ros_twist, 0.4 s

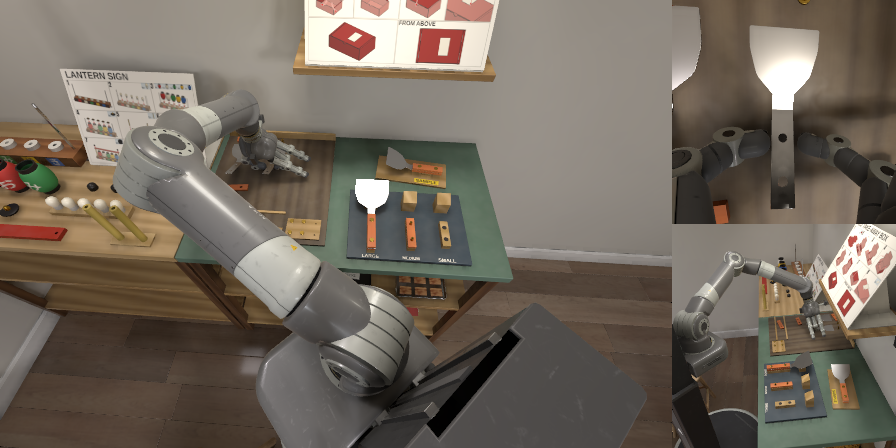R 710 -191 21, 11 -22 -97, -71 -70 8, 25, tips 0 -25 158, 30 124 157, 0 23 160, -30 125 157. Base. Head -40 56. Camera -5 111 771, 43 -36 -83, -64 -77 0

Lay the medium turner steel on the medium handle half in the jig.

twist: {linear: {x: 0.000, y: 0.000, z: 0.000}, angular: {x: 0.00, y: 0.00, z: 0.00}}
gripper: {position: 0.016}
thumb: {thumb_x: 0.000, thumb_y: 0.013, thumb_z: 0.000}
index: {index_x: 0.000, index_y: 0.000, index_z: 0.000}
middle: {middle_x: 0.000, middle_y: -0.011, middle_z: 0.000}
ring: {ring_x: 0.000, ring_y: 0.000, ring_z: 0.000}
cmd_vel: {linear: {x: 0.000, y: 0.000}, angular: {z: 0.000}}
head: {pan: 0.00, tilt: 0.00}
